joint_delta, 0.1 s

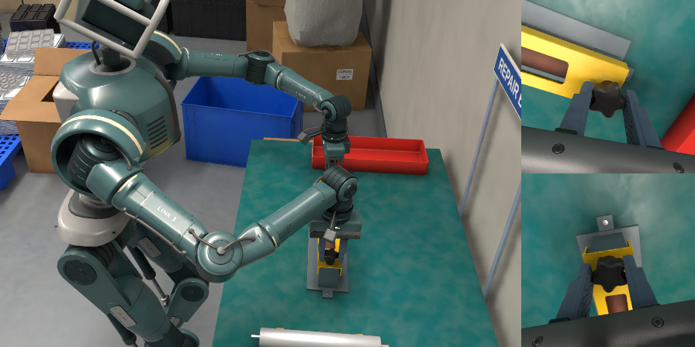R joints 61 25 -57 79 -120 103 129, 536 -163 902, -1 -1 -100, -100 -6 1, 33. L joints 75 30 -80 78 -104 90 -126, 538 159 902, 0 0 -100, -12 99 0, 33. Torso joints 410. Base. Camera 450 -1125 1827, -7 81 -59, 100 8 0

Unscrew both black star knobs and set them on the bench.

R519514465504532480242467 L490497516501489510764468 B500500500
